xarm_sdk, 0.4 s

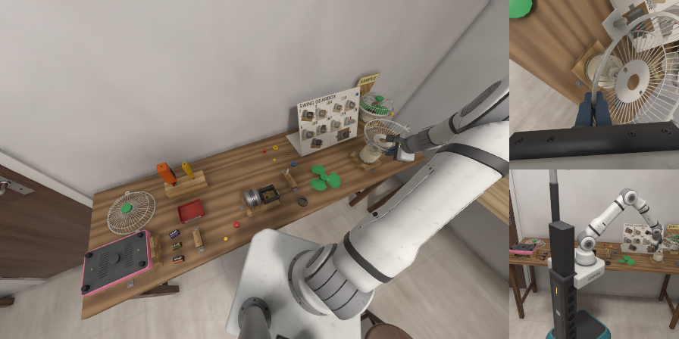R 652 -267 200, 47 2 -88, 88 5 47, 4. Base. Head 17 56. Camera -8 171 795, 54 17 -82, 30 -96 0
arm.set_servo_cartesian([652.1, -266.5, 199.9, 151.8, 0.3, 93.2])
arm.set_gripper_position(30)
base.move(0.0, 0.0, 0.0)
head.move(17.2, 55.6)

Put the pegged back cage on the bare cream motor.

arm.set_servo_cartesian([658.8, -265.9, 168.4, 154.4, 0.4, 93.9])
arm.set_gripper_position(0)
base.move(0.1, 0.0, 0.0)
